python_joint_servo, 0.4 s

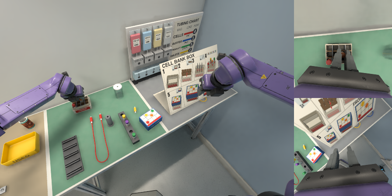R joints 117 76 78 125 51 101 25, 485 -298 233, 42 -5 -91, -13 -99 0, 28. L joints 84 52 88 83 48 75 23, 660 318 78, 43 6 -90, 12 -99 0, 15. Torso joints 765. Base. Camera 128 -9 629, 66 -8 -75, -11 -99 0
right.servo_j([2.037, 1.324, 1.365, 2.184, 0.895, 1.765, 0.438])
right.gripper.move(0.028)
left.servo_j([1.468, 0.901, 1.534, 1.447, 0.844, 1.303, 0.400])
left.gripper.move(0.015)
torso.move(0.765)
base.move(0.000, 0.000, 0.000)

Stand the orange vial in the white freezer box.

right.servo_j([2.037, 1.323, 1.365, 2.183, 0.895, 1.765, 0.438])
left.servo_j([1.444, 0.893, 1.529, 1.435, 0.840, 1.269, 0.419])
left.gripper.move(0.000)
